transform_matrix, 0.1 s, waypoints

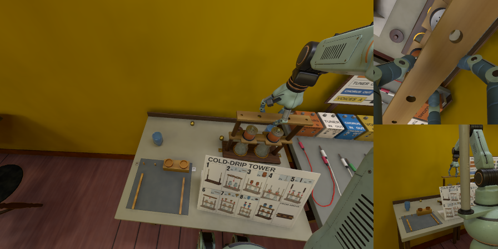R 493 -90 1050, 6 1 -100, 100 5 6, 62, tips 0 -38 147, 33 21 149, -37 18 149. Base. Head 6 52. Camera 47 218 1516, 61 6 -79, 10 -99 0
matrix: -0.048 0.997 0.058 0.493 0.999 0.047 0.014 -0.090 0.011 0.058 -0.998 1.050; gripper: 0.062; thumb: 0.000 -0.038 0.147; index: 0.033 0.021 0.149; middle: -0.037 0.018 0.149
base: 0.000 0.000 0.000
head: 0.104 0.908

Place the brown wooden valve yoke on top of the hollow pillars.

matrix: -0.048 0.997 0.057 0.492 0.999 0.047 0.014 -0.089 0.011 0.057 -0.998 1.033; gripper: 0.048; thumb: 0.000 -0.034 0.146; index: 0.031 0.009 0.147; middle: -0.034 0.006 0.147
head: 0.103 0.900
